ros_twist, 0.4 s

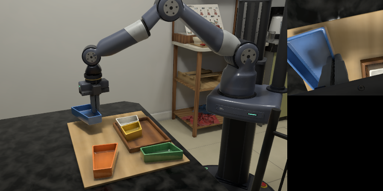R 436 -481 830, 0 -1 -100, -84 55 -1, 3. Base. Camera 1191 176 1249, -82 -46 -35, -49 87 -1

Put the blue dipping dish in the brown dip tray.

twist: {linear: {x: 0.031, y: 0.183, z: 0.062}, angular: {x: 0.02, y: 0.00, z: -1.08}}
gripper: {position: 0.000}
cmd_vel: {linear: {x: 0.000, y: 0.000}, angular: {z: 0.000}}
